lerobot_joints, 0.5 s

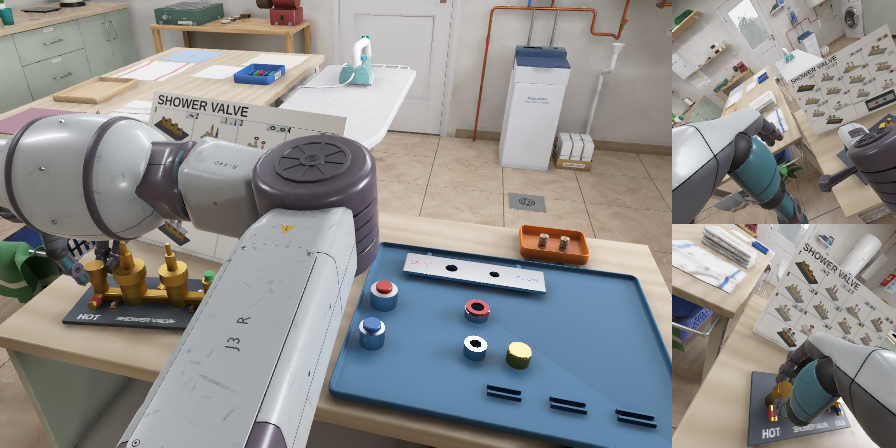R joints 135 7 -93 97 63 -100 107, 725 192 73, 0 -1 -100, 95 -33 0, 21, tips 21 37 153, 34 79 155, 9 79 154. L joints 132 67 -57 113 80 -98 42, 674 349 314, 0 0 -100, -100 0 0, 119, tips 21 14 152, 30 -130 154, 6 -130 154. Torso joints 274. Camera 165 -341 547, 84 19 -51, 22 -98 -1
{"right_j1.pos": 135.2, "right_j2.pos": 6.5, "right_j3.pos": -92.7, "right_j4.pos": 97.3, "right_j5.pos": 63.0, "right_j6.pos": -99.5, "right_j7.pos": 107.1, "right_grip.pos": 18, "right_thumb_x.pos": 21.0, "right_thumb_y.pos": 36.7, "right_thumb_z.pos": 153.0, "right_index_x.pos": 34.0, "right_index_y.pos": 78.6, "right_index_z.pos": 154.7, "right_middle_x.pos": 8.6, "right_middle_y.pos": 78.6, "right_middle_z.pos": 154.4, "left_j1.pos": 132.0, "left_j2.pos": 66.6, "left_j3.pos": -56.7, "left_j4.pos": 113.2, "left_j5.pos": 80.5, "left_j6.pos": -98.3, "left_j7.pos": 42.4, "left_grip.pos": 100, "left_thumb_x.pos": 21.5, "left_thumb_y.pos": 13.7, "left_thumb_z.pos": 151.9, "left_index_x.pos": 29.9, "left_index_y.pos": -129.6, "left_index_z.pos": 153.6, "left_middle_x.pos": 5.8, "left_middle_y.pos": -130.1, "left_middle_z.pos": 154.5, "t1.pos": 273.6}

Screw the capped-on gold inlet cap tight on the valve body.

{"right_j1.pos": 135.2, "right_j2.pos": 7.1, "right_j3.pos": -92.6, "right_j4.pos": 98.0, "right_j5.pos": 62.6, "right_j6.pos": -98.1, "right_j7.pos": 104.9, "right_grip.pos": 21, "right_thumb_x.pos": 20.7, "right_thumb_y.pos": 34.9, "right_thumb_z.pos": 153.0, "right_index_x.pos": 33.6, "right_index_y.pos": 79.9, "right_index_z.pos": 154.9, "right_middle_x.pos": 8.3, "right_middle_y.pos": 80.3, "right_middle_z.pos": 154.6, "left_j1.pos": 132.0, "left_j2.pos": 66.6, "left_j3.pos": -56.7, "left_j4.pos": 113.2, "left_j5.pos": 80.5, "left_j6.pos": -98.2, "left_j7.pos": 42.4, "left_grip.pos": 100, "left_thumb_x.pos": 21.5, "left_thumb_y.pos": 13.7, "left_thumb_z.pos": 151.9, "left_index_x.pos": 29.9, "left_index_y.pos": -129.6, "left_index_z.pos": 153.6, "left_middle_x.pos": 5.8, "left_middle_y.pos": -130.1, "left_middle_z.pos": 154.5, "t1.pos": 273.7}
